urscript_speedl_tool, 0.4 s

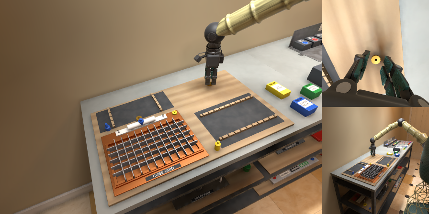R 196 574 806, 0 100 0, 11 0 99, 40. Base. Camera 1490, -6 68 73, 100 9 0

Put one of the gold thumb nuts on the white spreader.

speedl(in_tool([0.001, -0.001, 0.041, 0.00, 0.00, 0.00]), a=5)
rq_move(164)
set_base([0.000, 0.000, 0.000])
